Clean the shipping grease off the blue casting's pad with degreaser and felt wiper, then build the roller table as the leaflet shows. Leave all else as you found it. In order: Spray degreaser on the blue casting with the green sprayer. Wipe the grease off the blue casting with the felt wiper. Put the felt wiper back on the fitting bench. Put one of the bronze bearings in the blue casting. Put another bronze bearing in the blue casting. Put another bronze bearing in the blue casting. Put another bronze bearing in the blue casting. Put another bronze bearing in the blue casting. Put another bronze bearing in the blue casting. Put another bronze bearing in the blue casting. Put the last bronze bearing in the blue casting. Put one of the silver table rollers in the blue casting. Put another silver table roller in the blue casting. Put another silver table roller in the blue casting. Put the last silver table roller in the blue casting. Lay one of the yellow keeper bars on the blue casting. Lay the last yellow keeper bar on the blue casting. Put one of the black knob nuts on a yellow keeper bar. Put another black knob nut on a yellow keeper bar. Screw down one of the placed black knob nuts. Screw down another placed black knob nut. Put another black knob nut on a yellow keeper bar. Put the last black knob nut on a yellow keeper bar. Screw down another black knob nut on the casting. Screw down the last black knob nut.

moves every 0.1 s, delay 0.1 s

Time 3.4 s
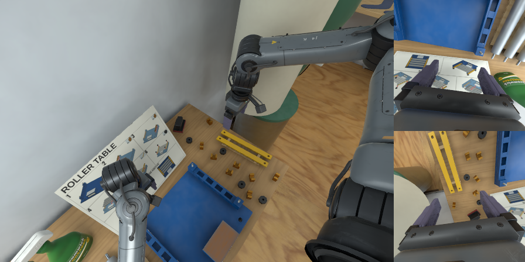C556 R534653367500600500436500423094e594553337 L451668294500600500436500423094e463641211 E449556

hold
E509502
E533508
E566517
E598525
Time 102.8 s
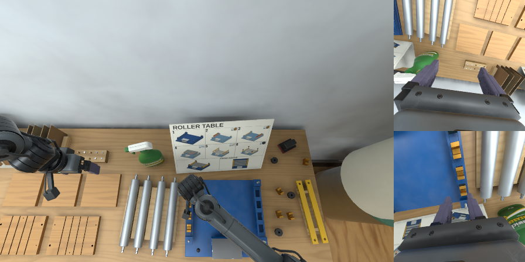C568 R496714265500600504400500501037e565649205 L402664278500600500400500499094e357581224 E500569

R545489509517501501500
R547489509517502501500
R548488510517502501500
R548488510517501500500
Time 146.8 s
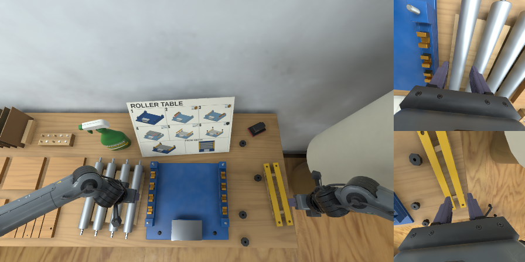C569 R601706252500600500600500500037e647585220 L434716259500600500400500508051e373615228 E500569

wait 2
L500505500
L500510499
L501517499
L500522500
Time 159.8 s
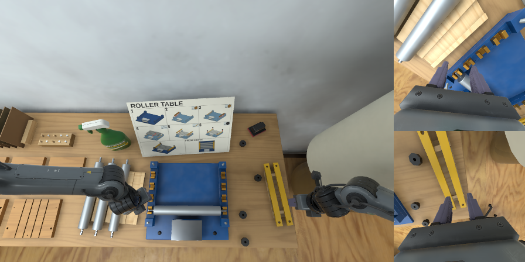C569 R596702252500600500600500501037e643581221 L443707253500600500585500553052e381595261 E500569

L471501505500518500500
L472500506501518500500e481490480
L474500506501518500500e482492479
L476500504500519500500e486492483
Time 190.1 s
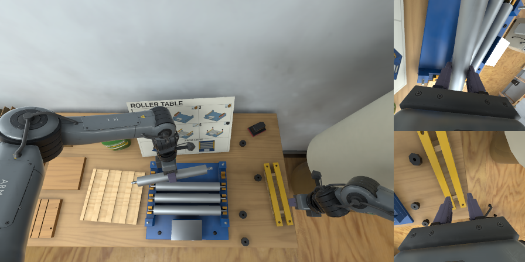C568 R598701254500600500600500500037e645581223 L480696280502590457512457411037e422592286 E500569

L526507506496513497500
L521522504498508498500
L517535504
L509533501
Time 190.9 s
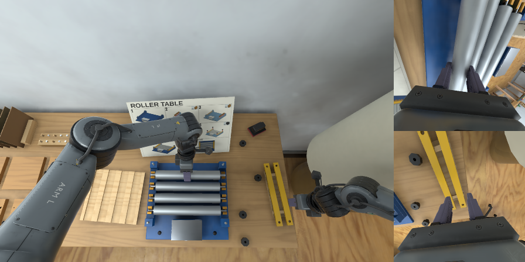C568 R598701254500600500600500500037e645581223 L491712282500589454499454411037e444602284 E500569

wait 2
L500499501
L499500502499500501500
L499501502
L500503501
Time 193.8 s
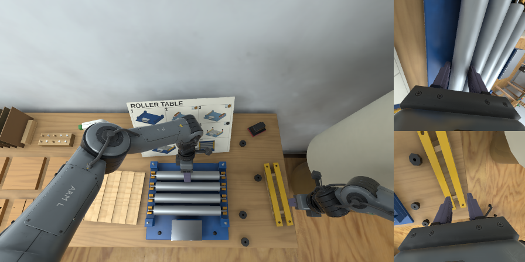C568 R598703256500600500600500500037e644582224 L490719284499588452499452412043e448607284 E500569

L499485506
L495471504
L487464500
L472471493503500501500
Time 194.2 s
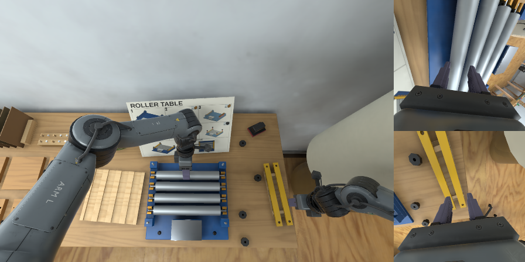C568 R598701255500600500600500500037e645581222 L488706284500588453499453412043e440598286 E500569

L460482486507500501500
L454488483508500500500
L453491483507500499500
L454493483507500499500
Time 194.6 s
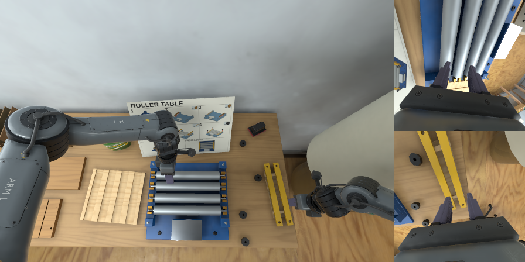C568 R598701254500600500600500500037e645581222 L469700278499593463500463407043e414591284 E500569

L453493483507500500500
L453493483507500500500
L453492484507500500500
L453493483507500500500
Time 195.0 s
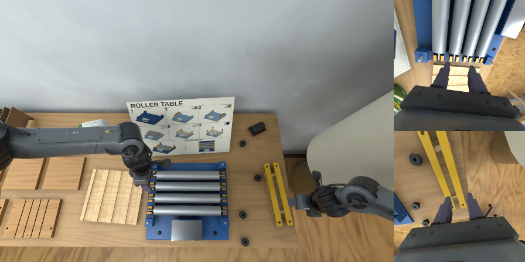C568 R598703256500600500600500500037e644582224 L450698273500596473499473404043e396588279 E500569

L453493483508500500500
L453492484508500501500
L454492484507500500500
L454493484507500500500e458489444
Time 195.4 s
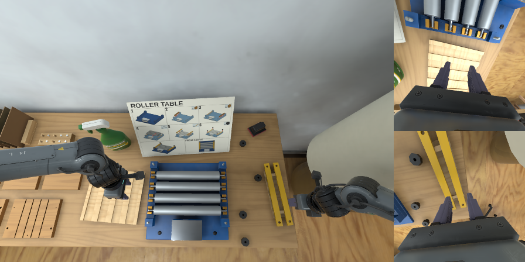C568 R598701254500600500600500500037e645581222 L430693264499599485500485401043e376581262 E500569

L452493483507500500500e463491436
L454493484507500500500e469486436
L460493486507499500500e477487438
L471495490505499500500e487493452
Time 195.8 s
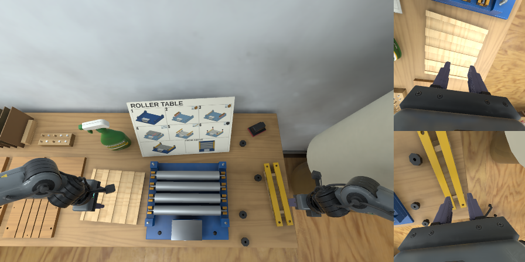C568 R598702254500600500600500500037e645581222 L408690256500600497500497400043e357574228 E500569

L482497494503500501500e493496471
L492499499
L498500500
hold
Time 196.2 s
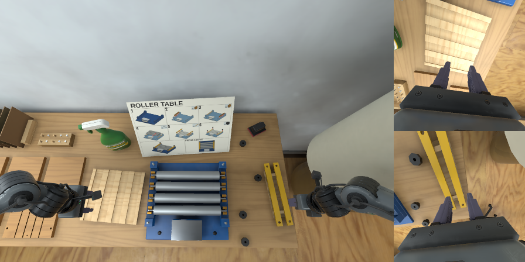C568 R598701254500600500600500500037e645581222 L403689255499600500500500400043e356573221 E500569

hold
R500499500 L500499500
R500495500e500494500 L500494500e500494500
R500487500e500487501 L500487500e500487500
R500480500e500482499 L500481500e500482499
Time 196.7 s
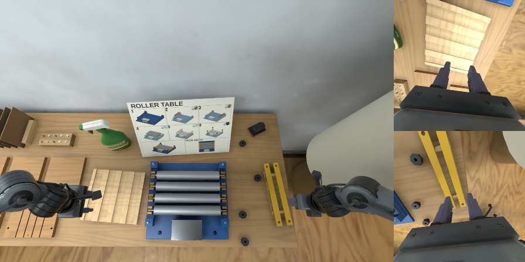C569 R596701252500600500600500501037e643581221 L401688251499600500501500400043e354573217 E500569

R500476500e501479498 L501476501e500480497
R500477499e500478499 L500477499e500479498
R500479501e500479500 L500479500e500479500
R500479500e500479500 L500479500e500478500
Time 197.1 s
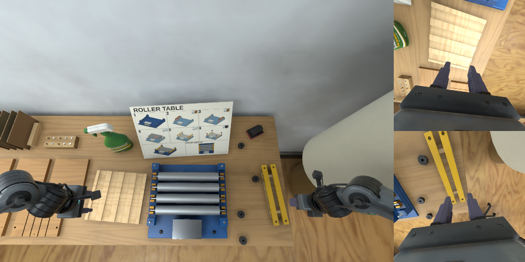C569 R596698255500600500600500501037e642579222 L401686254499600500501500400043e353572219 E500569

R500479500e500478501 L500478501e500478500
R500478500e500478501 L500478500e500478500
R500481501e500480501 L500481500e500479502
R500487500e499484503 L500488500e501482504
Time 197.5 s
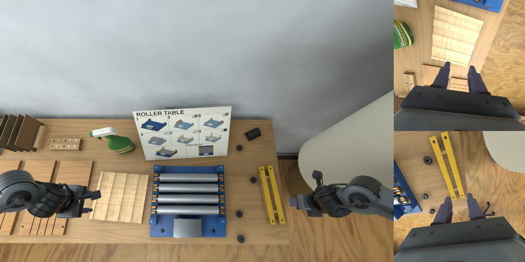C569 R598698253500600500600500501037e645578220 L403686251499600500501500400043e356571216 E500569

hold
hold
hold
L500498500
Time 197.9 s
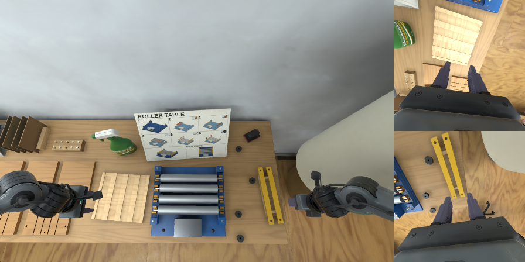C569 R599700251500600500600500500037e645580220 L404688251499600500501500400043e356572217 E500569

hold
B501501500
L500500500 B504508500
B509521500
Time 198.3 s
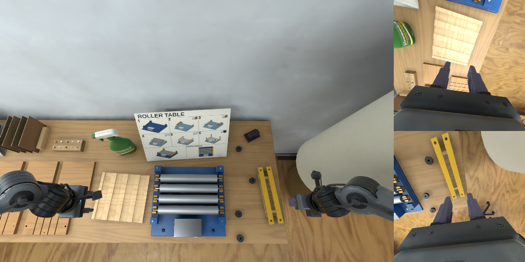C569 R598700252500600500600500500037e644580220 L403688252499600500501500400043e355572218 E500569

B515535500
B520545500
B523551500
B523552500
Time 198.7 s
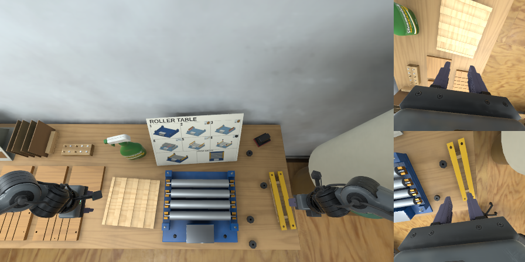C569 R597703256500600500600500501037e646582223 L402691254499600500501500400043e357575218 E500569

B522549500
B519542500
B514531500
B508518500
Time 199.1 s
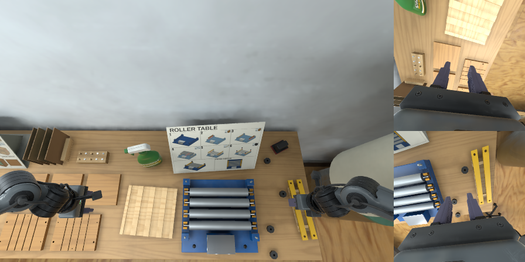C569 R597701252500600500600500500037e646580220 L402688252499600500500500400043e357573217 E500569

hold
hold
hold
hold
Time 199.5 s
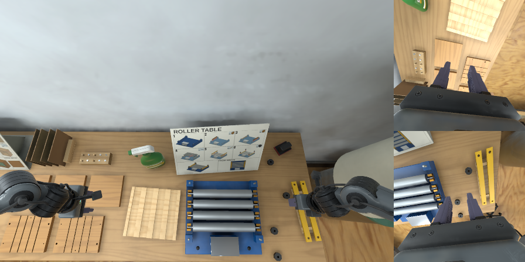C569 R599704255500600500600500501037e645583224 L404692253499600500501500400043e356576219 E500569

hold
hold
R503505499502500500500
R507510499505499500500
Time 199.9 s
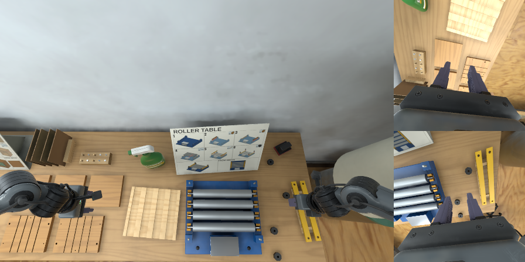C569 R599705255500600501600500501037e645583223 L403691253499600500501500400043e356576219 E500569

R512518497510499501500
R517525496514499501500
R521529495516498501500
R522530496517498501500
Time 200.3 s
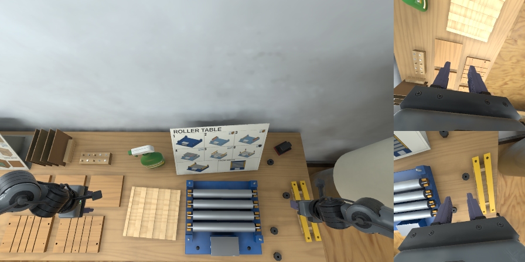C569 R606715254498598520600501503037e646584218 L403692253499600500501500400043e356576219 E500569

R522530496517498500500
R523530495517498500500
R522530495517498501500
R522529495518498501500
